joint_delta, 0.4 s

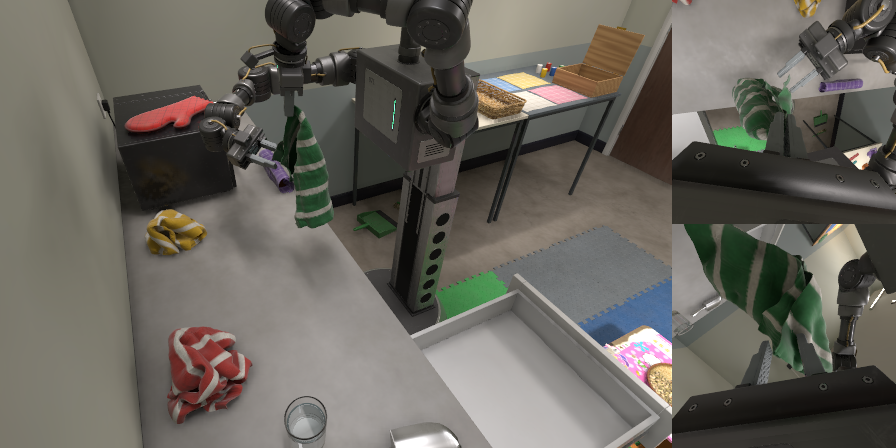R joints 88 9 -94 67 -9 68 -77, 516 124 1225, -59 80 -9, -75 -50 43, 36. L joints 150 23 -124 91 -65 61 -34, 490 174 1372, -1 -26 -97, -26 -93 25, 4. Torso joints 807. Camera 766 1016 1739, -33 -70 -63, -90 43 0

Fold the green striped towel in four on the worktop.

R500499500499500501500464 L500500500500500500499499
